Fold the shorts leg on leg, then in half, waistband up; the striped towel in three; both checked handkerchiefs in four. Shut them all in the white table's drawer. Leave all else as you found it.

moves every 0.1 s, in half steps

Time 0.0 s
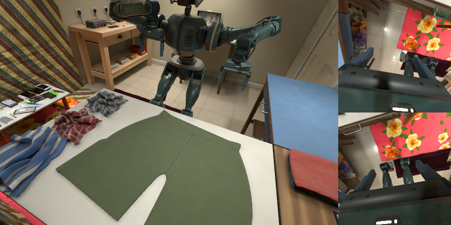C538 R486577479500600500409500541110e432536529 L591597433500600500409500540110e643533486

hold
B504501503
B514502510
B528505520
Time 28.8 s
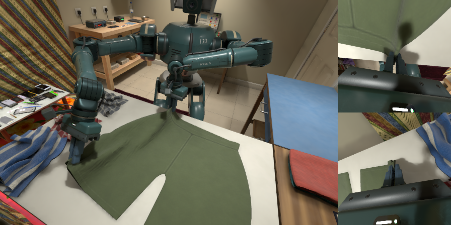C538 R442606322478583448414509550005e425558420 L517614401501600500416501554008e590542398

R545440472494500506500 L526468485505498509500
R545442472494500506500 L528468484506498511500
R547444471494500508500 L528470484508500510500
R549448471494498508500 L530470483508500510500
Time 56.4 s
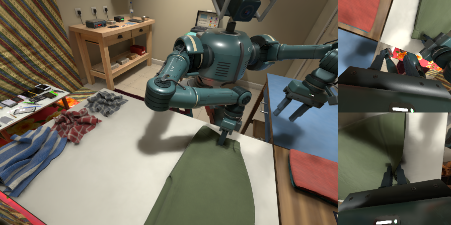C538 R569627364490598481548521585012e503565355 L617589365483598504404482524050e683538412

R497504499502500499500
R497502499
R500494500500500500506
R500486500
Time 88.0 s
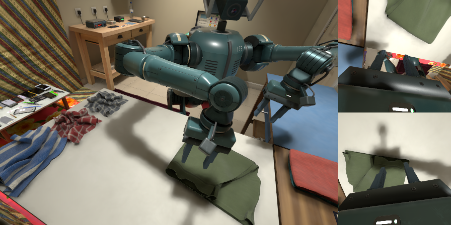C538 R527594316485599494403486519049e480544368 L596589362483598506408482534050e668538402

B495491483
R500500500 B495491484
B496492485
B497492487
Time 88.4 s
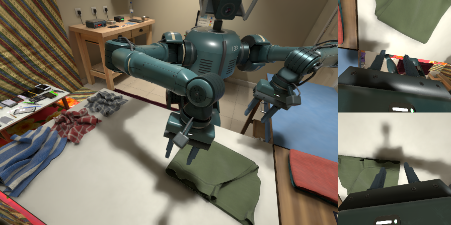C538 R517594319485599495404486523049e472544373 L588589362484598507409482538050e661538399

B497493488
B497494490
B498496492
B499497494
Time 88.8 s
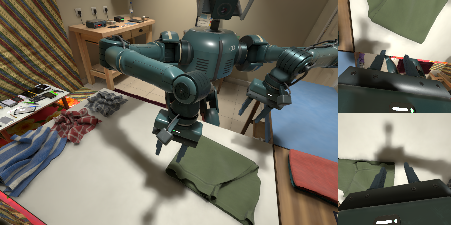C538 R510594321485599495404486526049e466544376 L582589362484598507410482541050e656538396

hold
hold
B499500499
hold
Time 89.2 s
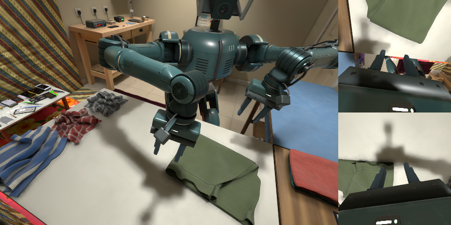C538 R509594321484599495405486527049e465544377 L581589362484598508411482542050e655538396

B499499498
B500498498
B499498497
B499498497
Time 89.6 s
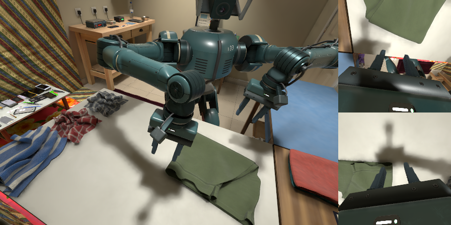C538 R507594322484599495405486527049e464544378 L580589362484598508411482542050e654538395

B499498496
B499497495
B499497495
B498497495
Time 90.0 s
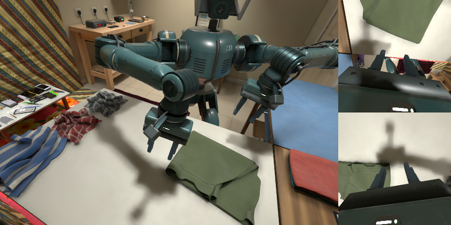C538 R504594323484599496405486529049e462544379 L577589362484598508412482543050e652538395

B498497494
B498497493
B499496493
B498496493
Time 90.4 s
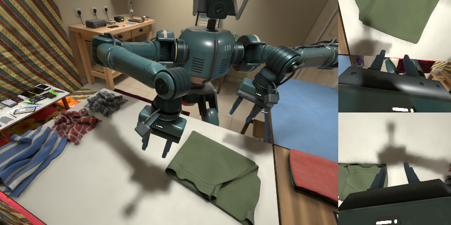C538 R500594324484599496406486530049e459544382 L574589362484598508412482545050e650538393

B498495492
B498495492
B498495492
B498496491
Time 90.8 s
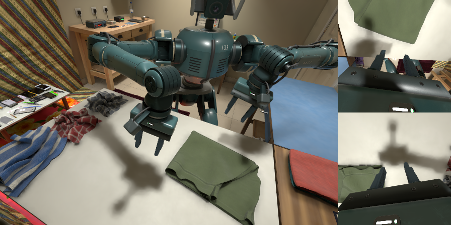C538 R495594326484599496406486532049e455544384 L570589362484598509413482547050e646538392

B497495491
B497495491
B497495491
B498495491
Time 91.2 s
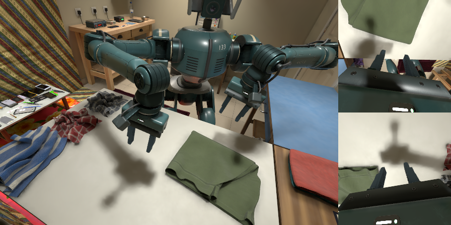C538 R489594329484599497407486535049e451544388 L565589363485598509415482549050e642538390

B498495491
B498495491
B497495490
B497495490
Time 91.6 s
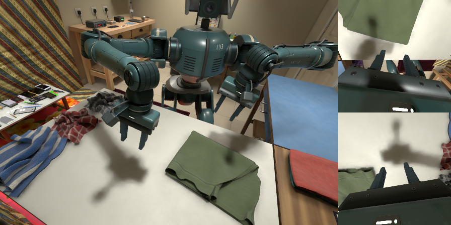C538 R483594332484599497408486538049e447544392 L560589363485598509416482552050e638538389

B498495491
B498495492
B498495492
B498495491
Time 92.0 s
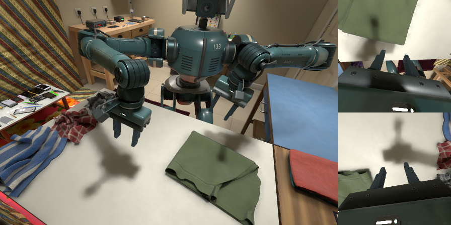C538 R478594334484599497409486540049e443544395 L555589364485598510418482554050e634538387

B498495492
B498496492
B498496493
B498496493
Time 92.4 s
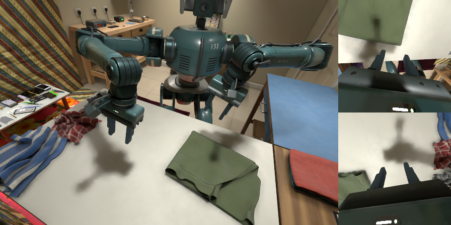C538 R473594336484599498410486542049e439544398 L551589365485598510419482556050e630538386

B498496494
B498497494
B498497494
B499497495
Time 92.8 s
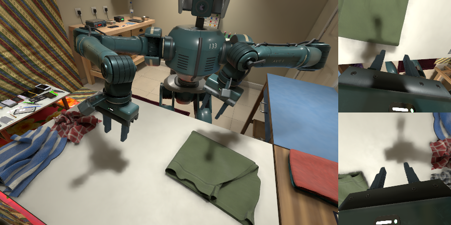C538 R470594338484599498411486543049e437544401 L548589365486598510420482557050e627538386

B499497495
B499498496
B499499497
B499499497
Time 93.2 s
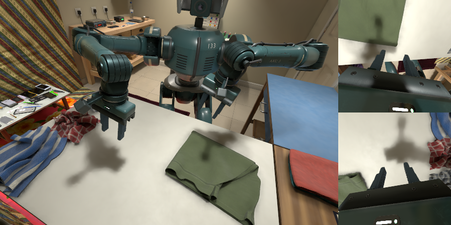C538 R467594340484599498411486544049e435544403 L546589366486598510420482558050e625538385

hold
B500499498
hold
B500498498
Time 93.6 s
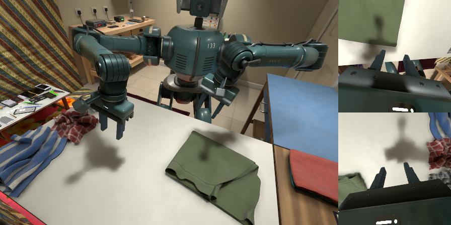C538 R466594340484599498412486545049e434544404 L545589366486598511421482558050e624538385

B497495491
B494488479
B490481465
B487474454
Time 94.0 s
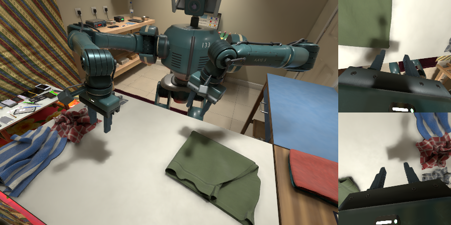C538 R452594349484599500415486551049e427544412 L532589369486598512425482564050e615538383

B484470446
B482467440
B482467438
B483468442
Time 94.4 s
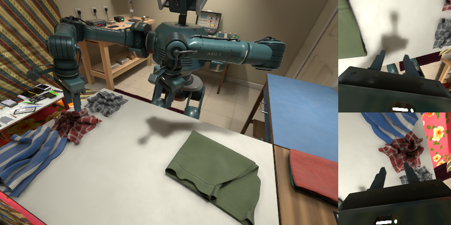C538 R423594371484599502424486563049e406544440 L506589379489598513435482574050e587538380

B485471447
B487476456
L502500499 B491482467
B495490480
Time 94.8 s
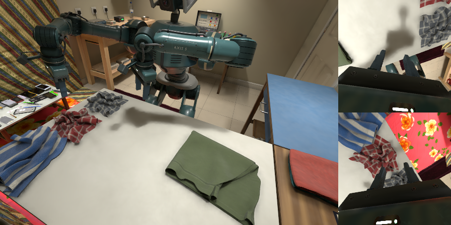C538 R400594396485599504433487573049e393544465 L483589392491598515446483583050e565538381

hold
hold
hold
hold
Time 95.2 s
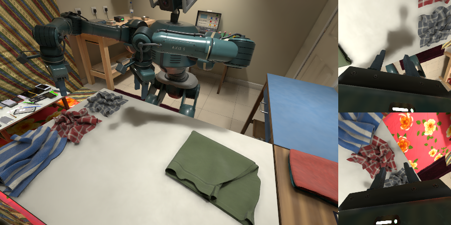C538 R399594396484599504434486573049e392544467 L482589392490598515447482583050e563538381

hold
hold
R501500497500502500500 L502500499
R501500496499504498500 L503500501500502500500
R502500493497510497500 L506502500498504501500
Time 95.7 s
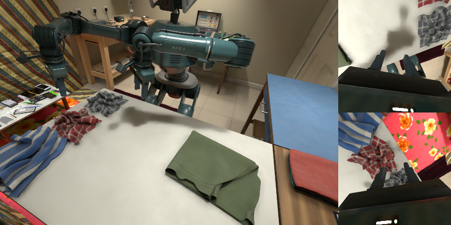C538 R399594396485599504435487574049e393544466 L483589392490598515447482583050e563538381

R501500489497514497500 L509502501498506501500
R503500484496520495500 L513504502498508501500
R504502480494524494500 L517504501499510503500
R505502477491528492500 L519504500497512503500
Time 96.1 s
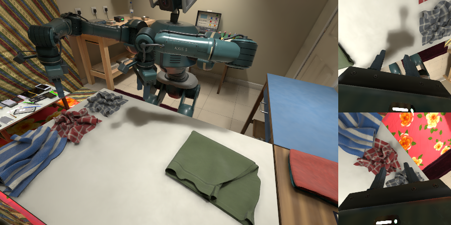C538 R400594393488599503443490582049e393545465 L485589392491599514451483586050e566539381

R504502475491532492500 L522504501496514501500
R504502473493534492500 L522506501496514501500
R505502471493534492500 L523506501496514501500
R506504473491534492500 L523506501497514503500
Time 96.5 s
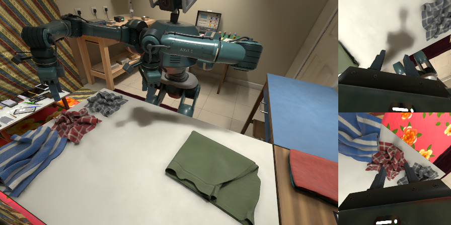C538 R401594387495600499466499594049e395546462 L490590392490599512461485591050e570540381

R506504473490534491500 L522504503497514503500
R504504473490532491500 L522504503497514503500
R504504473491534492500 L522504501494514502497
R506504475491534492500 L523506501496514501500
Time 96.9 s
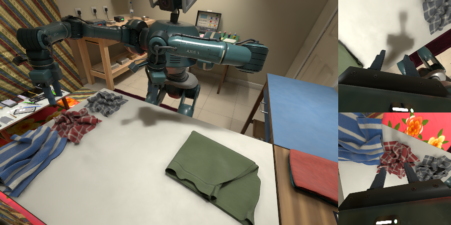C538 R402595382500600493490507599049e396547460 L494591393489599511471487595050e576542381

R506504475491534492500 L522506501496514501500
R506506475490534491500 L523506501496514501497
R506506475490532491500 L522506503496514501500
R506506475493532492500 L522504503497514503500
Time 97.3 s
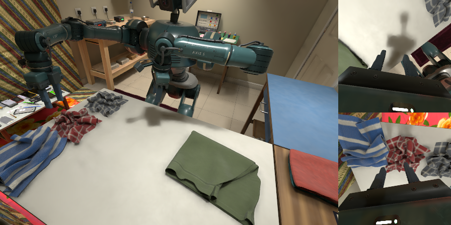C538 R403596377504599487515513598049e396549458 L499592393489599509481489598047e580543381

R506504475493534492500 L522504503497514503500
R507506477491534492500 L523506501497514503500e523500507
R505506477490534491500 L523506501496514501500
R505506477493534492500 L523504501496512501500
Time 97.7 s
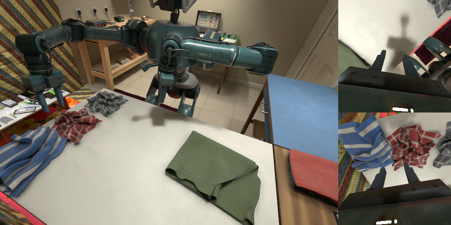C538 R404597372506598480539516591049e397550457 L504594393488599508491491599047e586543383

R507506477493534492500 L522504501496514501500
R509508476494532494500 L522506501497514503500
R507510477496532493500e508500491 L522506501497514503500
R507512477495532491500e508496491 L524506502496514501500
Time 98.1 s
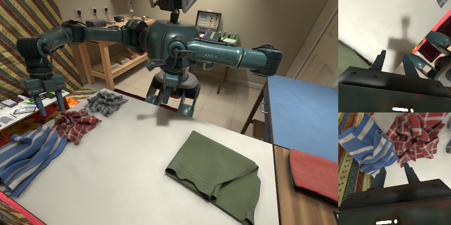C538 R406599367505597475560517578049e398551455 L508595393487599506501494600047e591545384

R507512477493534492500e504502494 L524506502496514501500
R507514477494534494500 L522506501494514502500
R507514478496532493500 L522504501495514504500
R507516478495532491500 L522506501497514503500
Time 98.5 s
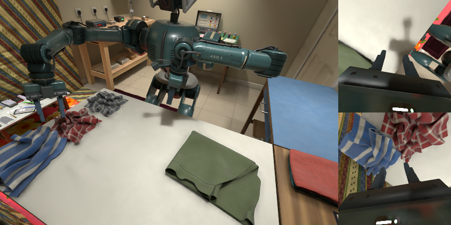C538 R407601362504595470576517563049e400552453 L512596394486599505510497599047e596547386

R506516479495534491500 L523506501497514503500
R507518478496534493500 L523504501496514501500
R507518478494532494500 L522504503496514501500
R507520478494532494500 L522506503496514501500
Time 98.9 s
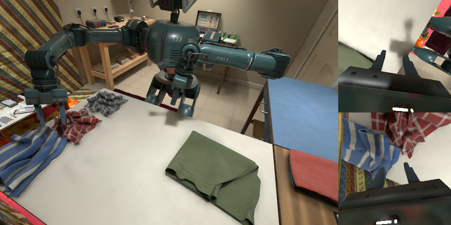C538 R408605358502594466590514542049e401553451 L517597394485599504520499598047e602549388

R507520478495532491500 L522506501497514503497
R509520478495532491500 L522506501497514503497
R508520480495534491500 L522504501496514501500
R507518483496530493500 L520504502496512501500
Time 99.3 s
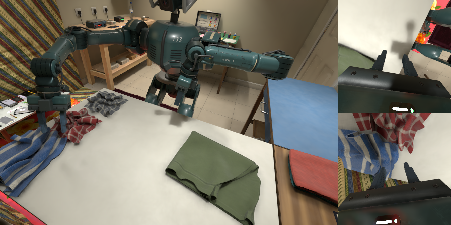C538 R410610353498592462598508516049e403555448 L522598394483599503532503595044e607551391

R506516485496526495500 L520504502496510501500
R506514487496522495500 L515504501498508501500
R505510490497516497500 L511502501498508501500
R502508493497510499500 L506502500
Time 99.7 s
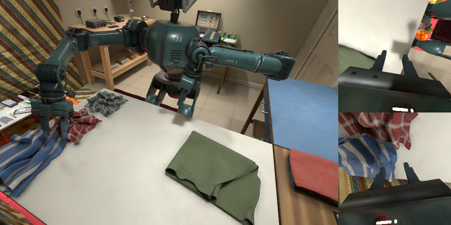C538 R411613350495591460600505500049e405556446 L526599395482598502538505592044e610552393

R501504496497506499500 L504502499
R501502497 L502500499
R500500500500502500500
R500500500
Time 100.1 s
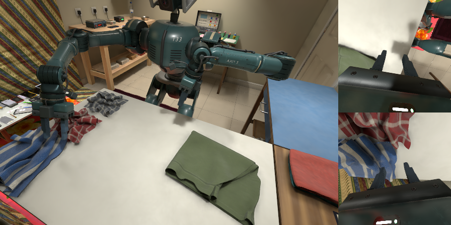C538 R411613350495591459600505497049e405557446 L526599394482598502538505592044e611552394

hold
R500500500500500500497
R500504500
R500510500
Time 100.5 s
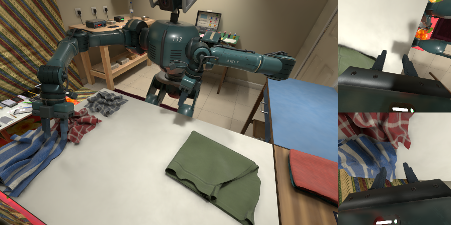C538 R411613350494591459600505497046e406557446 L526599394482598502538505592044e611552394

R499520503503498501500 L500500500500502500500
R499528504503498501496
R501532504503500503500
R501532504503500503496
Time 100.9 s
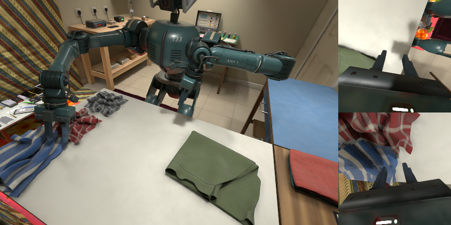C538 R411618350494592460600505498042e406559445 L526599394482598502539505592044e611552394

R501528502
R501528502503500501500
R503524501
R502522499
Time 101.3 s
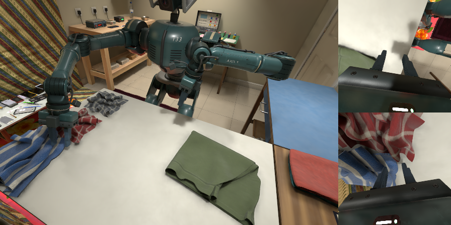C538 R412624350492592462600507498038e407561444 L526599394482598502539505592044e611552394

R498518501
R498516501
R500512500
hold
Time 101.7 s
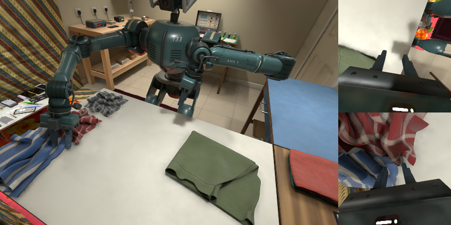C538 R412627350492592462600507498038e407563444 L526599395482598502539505592044e611552394

hold
R497506499506500500496
R495506497511500501500
R497506497513500500496
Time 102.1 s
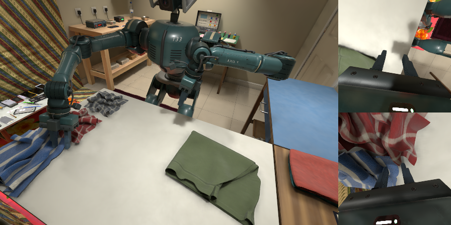C538 R411627350491593465600508498034e409563443 L526599395482598502539505592044e611552394

R496506499513500500500
R496506499513500500496
R496506499513500500500
R497506499513500500496
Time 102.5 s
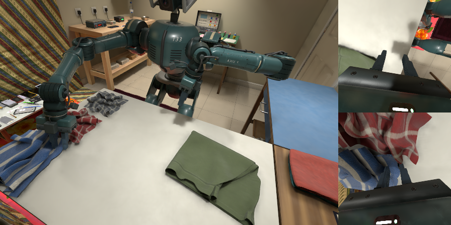C538 R410627350491596474600509498026e414564439 L526599395482598502539505592044e611552394

R496506499513500502500
R498506501510500503496
R496504501507500502500
R498504501503500503496
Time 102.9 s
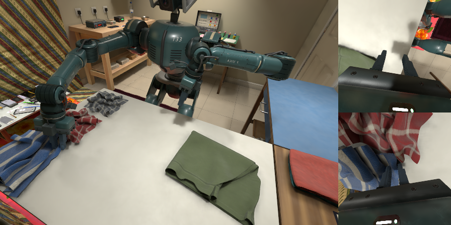C538 R409627350489597480599511499018e419564435 L526599395482598502539505592044e611552394

R496506499501502504500
R496504499500502506496
R494504500500502506500
R496506501501500504497
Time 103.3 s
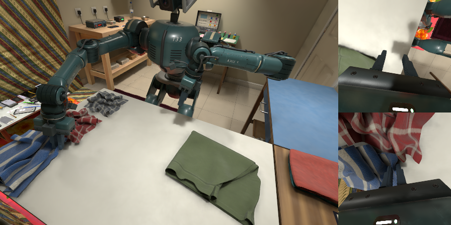C538 R409627350485597481599514498011e420564435 L526599395482598502539505592044e611552394

hold
R500506500500500500497
hold
hold
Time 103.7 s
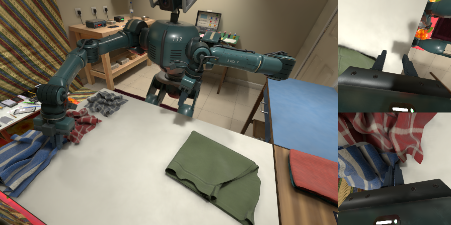C538 R408627350484597480599516498004e420564435 L526599395482598502539505592044e611552394

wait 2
R502502499500500500505
R502496499
R502488499497500499500
R501478497496500499500
